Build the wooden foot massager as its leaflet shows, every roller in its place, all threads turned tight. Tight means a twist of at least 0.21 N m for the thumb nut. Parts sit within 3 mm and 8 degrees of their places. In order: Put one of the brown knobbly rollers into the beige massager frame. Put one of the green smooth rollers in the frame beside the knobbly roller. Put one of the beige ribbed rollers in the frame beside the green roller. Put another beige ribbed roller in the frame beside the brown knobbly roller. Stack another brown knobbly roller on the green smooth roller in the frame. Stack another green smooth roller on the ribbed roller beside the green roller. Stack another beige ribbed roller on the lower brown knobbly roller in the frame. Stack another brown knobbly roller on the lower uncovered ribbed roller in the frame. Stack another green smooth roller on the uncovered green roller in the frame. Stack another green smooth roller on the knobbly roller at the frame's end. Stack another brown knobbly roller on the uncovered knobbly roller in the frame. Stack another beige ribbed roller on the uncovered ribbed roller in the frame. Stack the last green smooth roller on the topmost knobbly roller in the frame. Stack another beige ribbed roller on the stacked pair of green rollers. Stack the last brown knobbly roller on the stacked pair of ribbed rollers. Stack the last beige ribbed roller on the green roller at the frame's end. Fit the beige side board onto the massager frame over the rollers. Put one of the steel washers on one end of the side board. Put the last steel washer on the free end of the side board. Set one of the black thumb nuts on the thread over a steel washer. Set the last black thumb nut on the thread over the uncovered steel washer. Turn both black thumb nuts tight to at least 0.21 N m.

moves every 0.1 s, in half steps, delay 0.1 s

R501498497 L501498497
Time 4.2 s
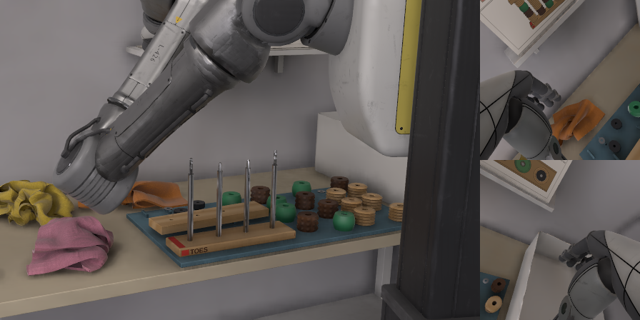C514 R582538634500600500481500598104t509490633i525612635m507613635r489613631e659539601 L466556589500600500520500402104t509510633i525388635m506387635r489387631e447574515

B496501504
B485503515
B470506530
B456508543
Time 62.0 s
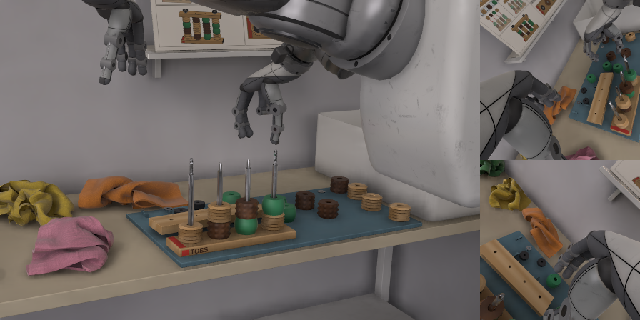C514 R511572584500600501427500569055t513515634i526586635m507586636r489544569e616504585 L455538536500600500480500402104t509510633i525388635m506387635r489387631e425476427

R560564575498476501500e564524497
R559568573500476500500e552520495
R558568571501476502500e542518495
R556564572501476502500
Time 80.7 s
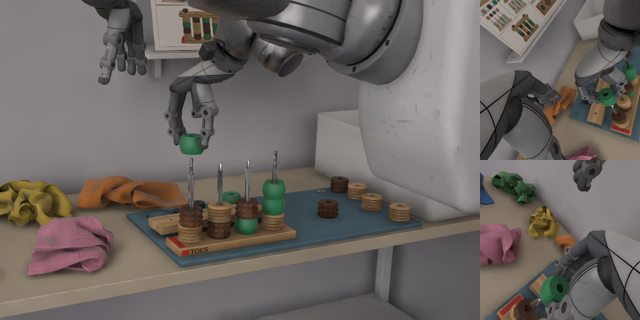C514 R480568552500600500426500567034t514525634i526575635m506576635r489546560e579505576 L454538536500600500480500402104t509510633i525388635m506387635r489387631e425476427

R504498500501500502500t500516497
Rt500516497
Rt500516496
R502500499t500516496m500492497
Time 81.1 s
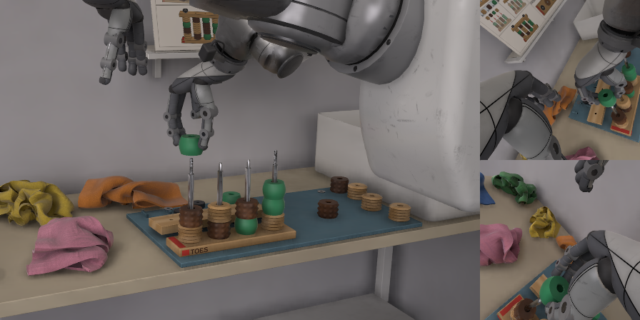C514 R480568552500600500425500567034t514524634i526575635m506575635r489546560e579505576 L455538536500600500480500402104t509510633i525388635m506387635r489387631e425476427

R502514499503500501500t500516496
R504530498504500500500t500516496
R504536498t500516497
R504534498t500516497
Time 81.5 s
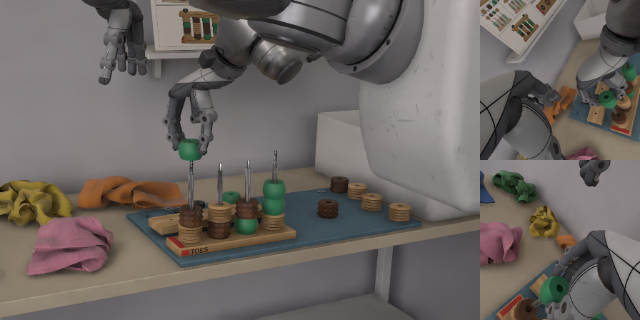C514 R480571552500600502425499567034t514524634i526575635m507575635r489546560e578507575 L454538536500600500480500402104t509510633i525388635m506387635r489387631e425476427

R503528501t500516497
R504528500t500516497
R504542498t500516497
R504562498t500516496e494540492
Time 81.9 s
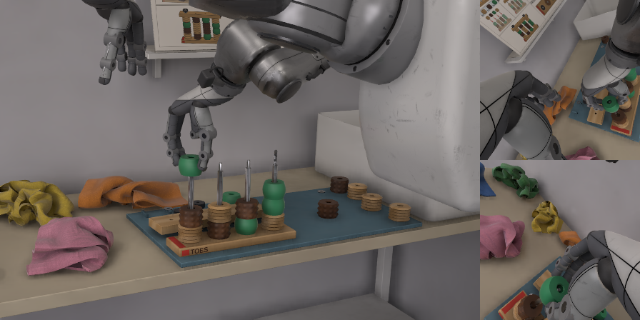C514 R480578552500600502425499567034t514524634i526574635m507575635r489546560e578512575 L454538536500600500480500402104t509510633i525388635m506387635r489387631e425476427

R501570497500500500500t500516496m500495499e493544490
R501564497t500514497i499493499m500495499e493540490
R502536499t500506499i500496500m500497500e498524494
Rt499505499i500496500m500496500e499508498
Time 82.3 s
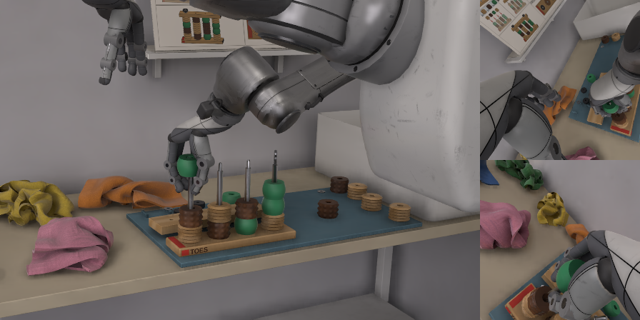C514 R480591552500600502425499567013t517538631i525567634m506568633r489546560e577520573 L454538536500600500480500402104t509510633i525388635m506387635r489387631e425476427

Rt498491503i501506502m500505503r500497511
Rt498488503m500506502
R502500499t498489503
Rt499497501
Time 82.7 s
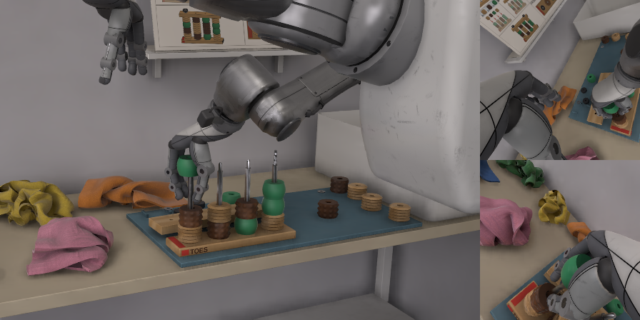C514 R480592552500600502425499567022t515532634i526570635m507570635r490543569e578521573 L454538536500600500480500402104t509510633i525388635m506387635r489387631e425476427

R504498498i500502500m500502500
Rt500497499i500505499m500505500
Rt499493499i500508499m500508500
Rt498490499i500510500m500510500
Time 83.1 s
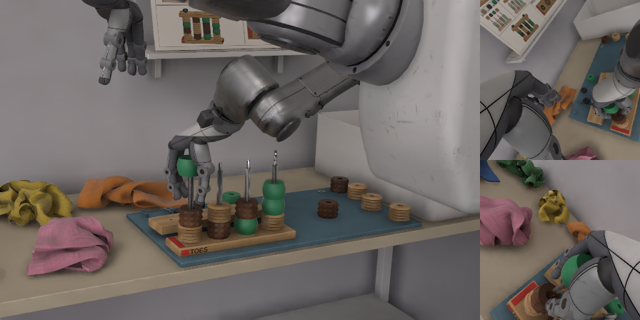C514 R480592552500600502425499567030t515527635i526574635m507574635r489544571e578521573 L454538536500600500480500402104t509510633i525388635m506387635r489387631e425476427

Rt499491500i500510500m500510500
Rt499494500
Ri500503500
R502496499
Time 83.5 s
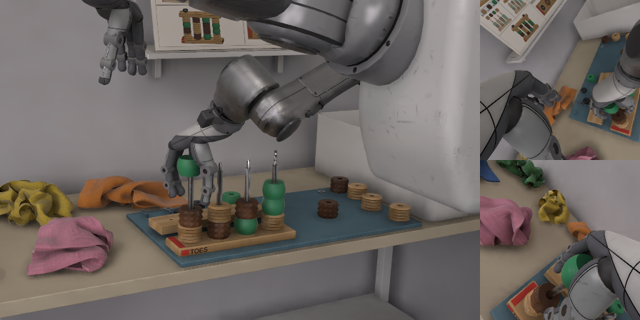C514 R480592552500600502425499567053t513517634i526586635m507586635r489544571e578521573 L454538536500600500480500402104t509510633i525388635m506387635r489387631e425476427

R502484499
R502454499498500501500
R504432498
R504426500497500499500e501450508
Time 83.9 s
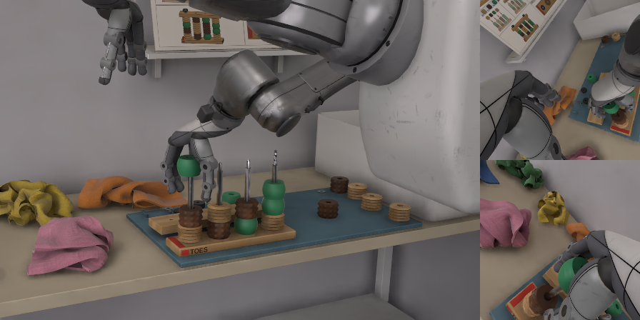C514 R480589552500600502425499567055t513516634i526586635m507586635r489544571e578519574 L454538536500600500480500402104t509510633i525388635m506387635r489387631e425476427

R504442498e502460506
R502468499e501480502
Re500496500
hold
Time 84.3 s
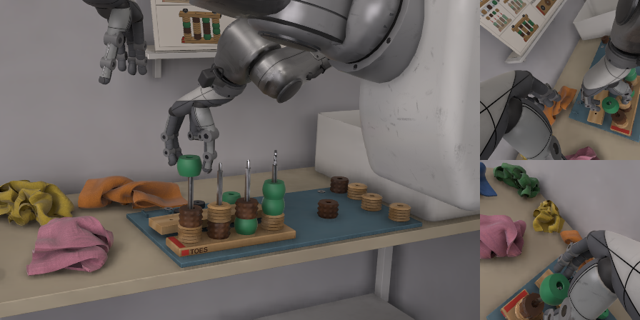C514 R480577552500600500425500567055t513516634i526586635m507586635r489544571e578511575 L454538536500600500480500402104t509510633i525388635m506387635r489387631e425476427

hold
R499498498t501504500i500497500m500498500
R497498497t501507500i500494500m500494500
Rt502510500i500491500m500491500
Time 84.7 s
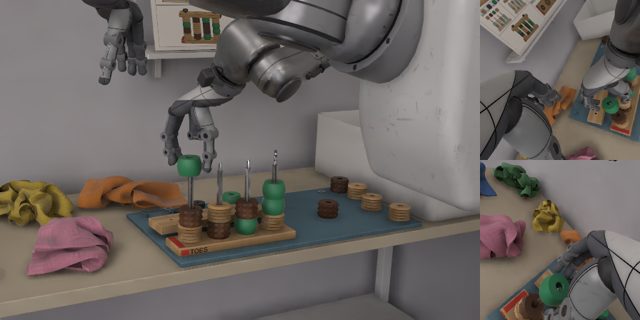C514 R480578552500600500425500567053t513516634i526586635m507586635r489544571e578511575 L454538536500600500480500402104t509510633i525388635m506387635r489387631e425476427

Rt502510500i500490500m500490500
Rt500499500i499500500m500501500
Rt500503499i499501500m500501499r500500499
Rt500510497i499499499m500498498r500500497
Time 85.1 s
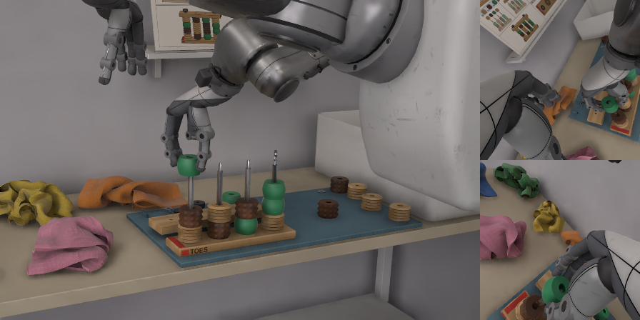C514 R479577552500600500425500567037t514524634i526576635m507578635r489544571e578511575 L454538536500600500480500402104t509510633i525388635m506387635r489387631e425476427

Rt501516497i500492499m500492498r500500497
Rt501514497i500493499r500500497
R502496499t501513497m500493499r500500497
R502488499t501514497i499495499m500492499r500500497
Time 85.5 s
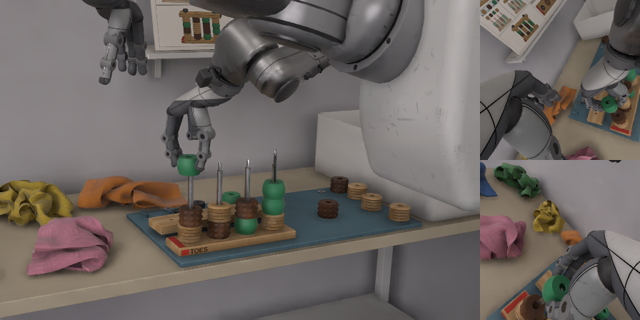C514 R479578552500600500425500567034t515526633i526575635m507577634r489544568e578511575 L454538536500600500480500402104t509510633i525388635m506387635r489387631e425476427

R502480499t501514497r500500497
Rt501514497r500501497
R504492498t501515497r500501497
Rt501515497r500501497
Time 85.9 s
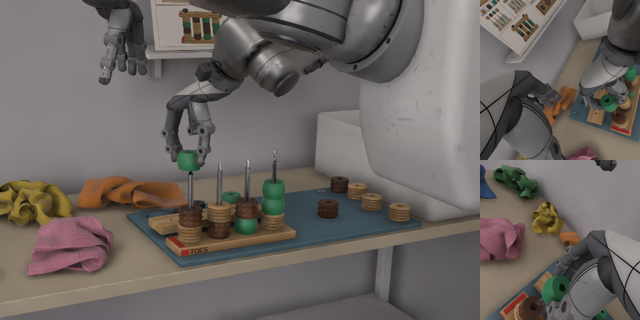C514 R479575552500600500426500567034t515526634i525575635m507577635r489544564e578510575 L454538536500600500480500402104t509510633i525388635m506387635r489387631e425476427

Rt501515497
Rt501514497r500501498
R506500498503500501500t501514497r499502499
R507504495504500500500t501515497
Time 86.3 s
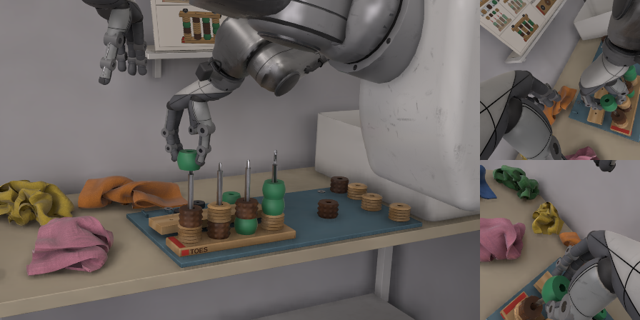C514 R479575552500600500425500567034t515526634i525575635m507577635r489545561e578510575 L454538536500600500480500402104t509510633i525388635m506387635r489387631e425476427

R507514495504500500500t501514497m500492497
R506524498t501514497
R504544498t501514497e496526495
R502560499t501514497e492534492
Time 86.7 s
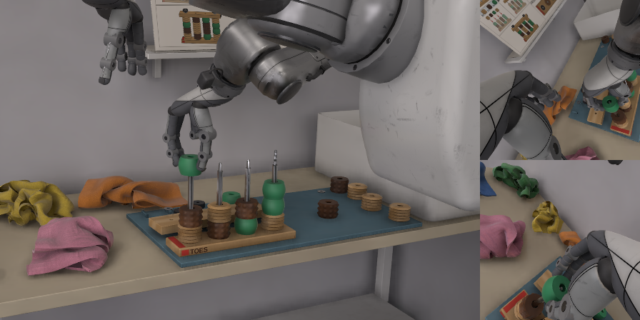C514 R480578551500600503426498567034t515526634i525575635m507577635r488547560e578512575 L454538536500600500480500402104t509510633i525388635m506387635r489387631e425476427

R502566499t501514497
R504558498t501514497
R504536498t501514497
Rt501514497
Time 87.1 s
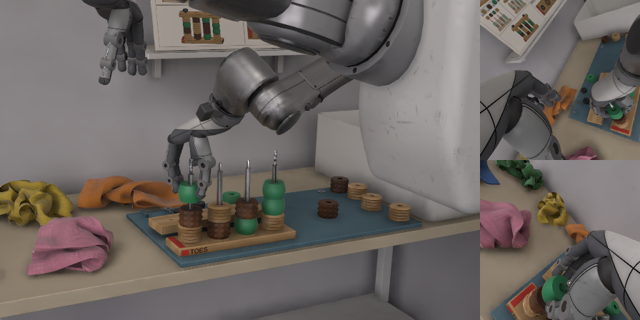C514 R480591551501600503426499567034t515526634i525575635m507577635r488547560e577520573 L454538536500600500480500402104t509510633i525388635m506387635r489387631e425476427

Rt501514497
Rt501514497
Rt501514497
Rt501514497
Rt500507499i500498500m500496499
R502500499t500499500i500499500m500499500
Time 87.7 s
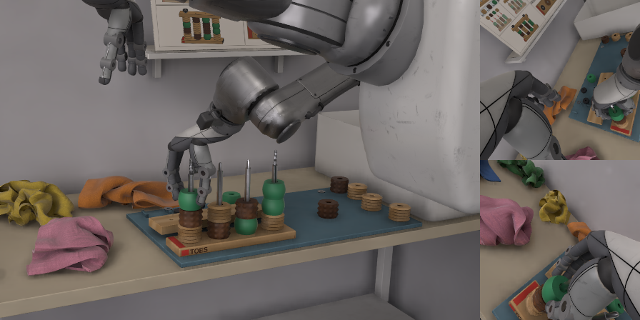C514 R480593551500600503425498567034t515526634i525575635m507577635r488547560e577521573 L454538536500600500480500402104t509510633i525388635m506387635r489387631e425476427

R505480502i500501500m500501500
R511444506
R527422519500504500500t500500499i500501500m500501500e524446520
R553424538500508500500t500499500i500501500m500501500e547440530
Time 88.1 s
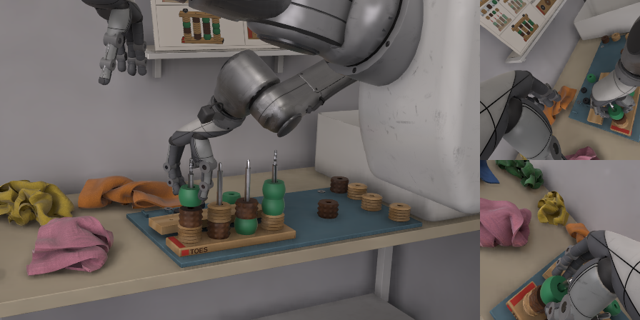C514 R481588552500600503425498567037t514524634i526577635m507578635r488547560e578519574 L454538536500600500480500402104t509510633i525388635m506387635r489387631e425476427

R572438552500510500500t499495500i499503500m500505500
R582452561497512499500t499492500i500508500m500508500r500498505
R584462564497512499500t499493500m500506500r500499505
R586470566499512498500r501499506e588474524
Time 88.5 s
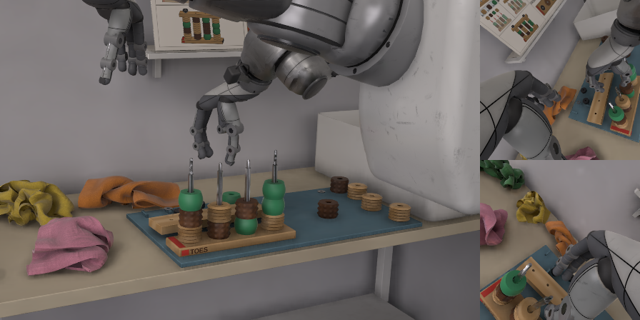C514 R493575562500600503430498572046t514520634i525582635m507583635r488546562e591509580 L455538536500600500480500402104t509510633i525388635m506387635r489387631e425476427

R586476566500510500500r501499505e588476519
R586486566500510500500r500499505e591478514
R586508564498512501500r500499504
R580538560497512499500r500499502
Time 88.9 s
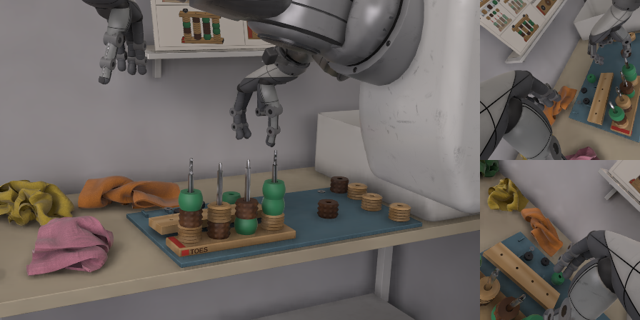C514 R510570575500600502436498577054t513516634i526586635m507586635r489544569e611504585 L454538536500600500480500402104t509510633i525388635m506387635r489387631e425476427

R574556556499510498500
R570564553500510500500
R569566551500512500500e560534494
R569568551500512500500e553528493
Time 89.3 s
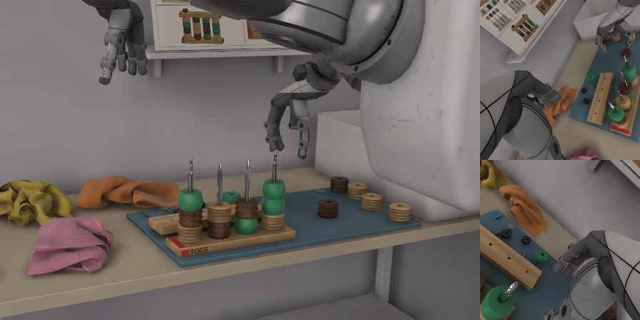C514 R526580587500600501442499581054t513516634i526586635m507586635r489543571e627510585 L454538536500600500480500402104t509510633i525388635m506387635r489387631e425476427

R569566551500510500500
R569568551498510501500
R562564543499510503500
R549558534501508502500
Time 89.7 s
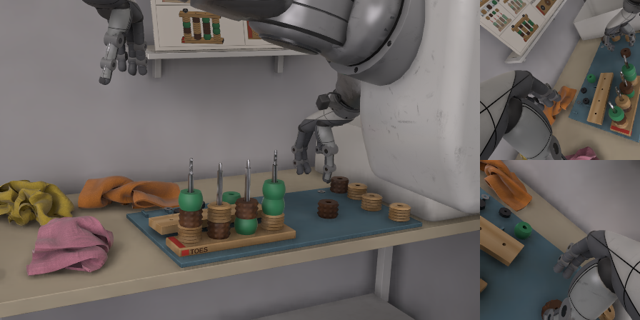C514 R540595598500600500449500586054t513516634i526586635m507586635r489543571e638516583 L455538536500600500480500402104t509510633i525388635m506387635r489387631e425476427

R531542522
R513520510500502500500
R503504501500502500500
hold
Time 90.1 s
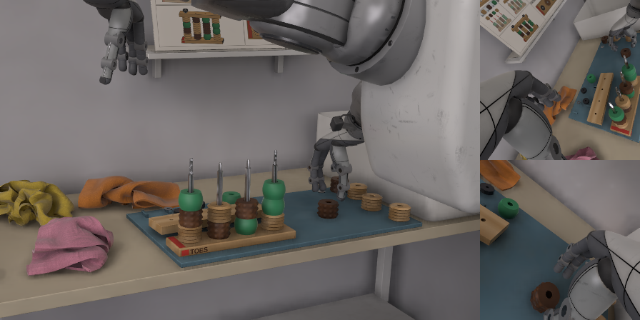C514 R547604604500600500452500588054t513516634i526586635m507586635r489543571e643521581 L455538536500600500480500402104t509510633i525388635m506387635r489387631e425476427

hold
hold
R502516499t500502500i500498500m500498500
R501536497t501505500i500495500m500495500e488520498
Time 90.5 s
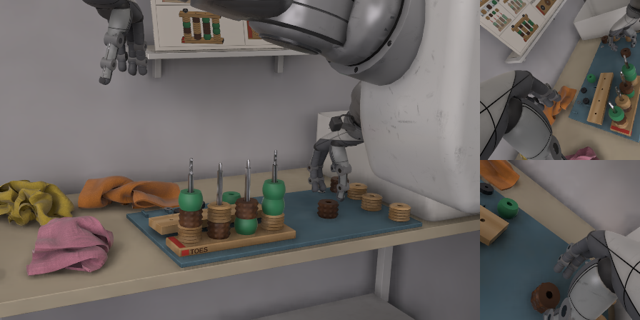C514 R547604604500600500452500588054t513516634i526586635m507586635r489543571e643522581 L455538536500600500480500402104t509510633i525388635m506387635r489387631e425476427

R501540497t501508500i500492500m500492500
R502530499t502510500i500490500m500490500
R502516499t499500500i500499500m500499500
Rt500504499i500498499m500499499r500500499
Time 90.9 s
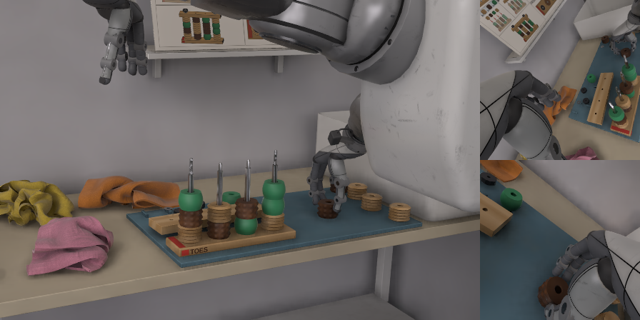C514 R547611604500600500452500588038t514523634i526577635m507578635r489543571e642526580 L455538536500600500480500402104t509510633i525388635m506387635r489387631e425476427

Rt500510498i499496499m500497498r500500497
Rt501516497i499492499m499492498r500500497
Rt501514498r500500497
R501494497t500513497i499492498m500492498r500500497
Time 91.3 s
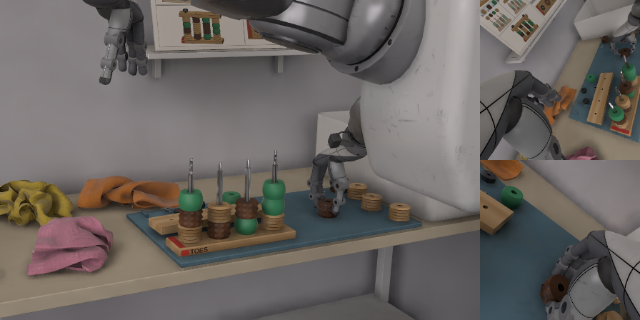C514 R547612604500600500452500588035t515526633i526576635m507577634r489543569e642526580 L455538536500600500480500402104t509510633i525388635m506387635r489387631e425476427

R491468489t500513497r500500497
R480438478t500514497m500492498r500500497
R466420466t500514497r500501497e473460514
R456418458t500514497i499494499r500501497e459458515
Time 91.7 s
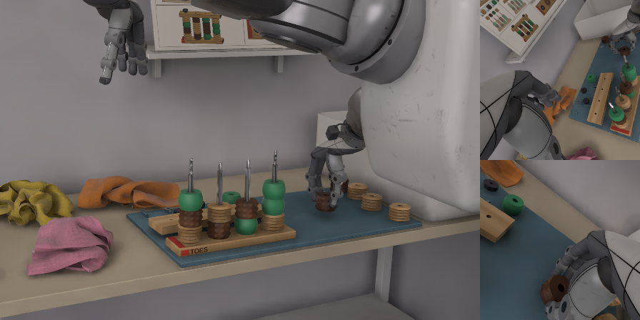C514 R545606602499600500452500588034t515526634i526575635m507576635r489543565e641523581 L455538536500600500480500402104t509510633i525388635m506387635r489387631e425476427

R450420454t500514497e450460515
R449420452t500514497r500501498
R449420452t500514497
R449420452t500514497r500501499
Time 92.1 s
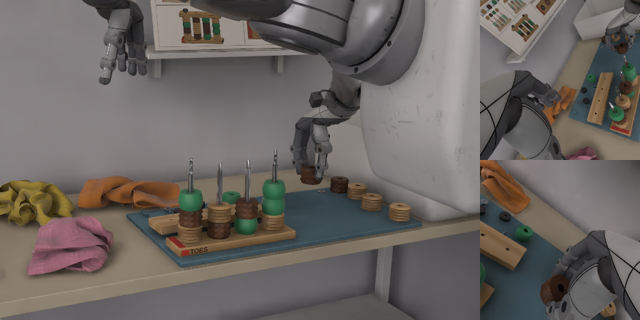C514 R535589593499600500452500588034t514526634i526575635m506576635r489545562e633515584 L454538536500600500480500402104t509510633i525388635m506387635r489387631e425476427

R451420451t500514497r500502499e442456507
R450422449t500514497e437454505
R444434445t500514497e431464501
R438450441t500514497e418478500
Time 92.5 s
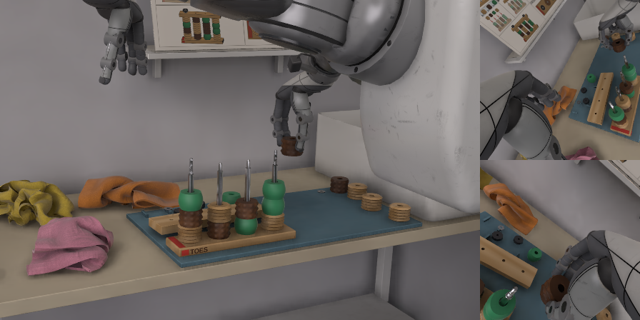C514 R524573583499600500453500588034t514526634i526575635m506576635r489547560e622506585 L455538536500600500480500402104t509510633i525388635m506387635r489387631e425476427

R432474437t500514497e410492492
R432498436t499514497
R445518447t499514497
R465526463t499514497
